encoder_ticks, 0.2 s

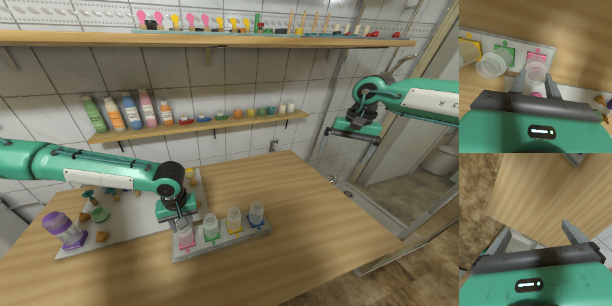R joints 131 54 -122 96 -67 91 -116, 581 -364 1168, 0 0 -100, 47 88 0, 110. L joints 109 44 -114 129 93 -73 102, 429 164 979, 0 0 -100, -34 94 0, 40. Torso joints 648. Base. Camera 144 2 1459, 83 2 -55, 3 -100 0
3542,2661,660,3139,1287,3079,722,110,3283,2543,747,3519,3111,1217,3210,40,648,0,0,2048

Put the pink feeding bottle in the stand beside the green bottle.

3542,2660,660,3139,1287,3080,722,110,3281,2542,746,3519,3109,1219,3212,55,648,0,0,2048
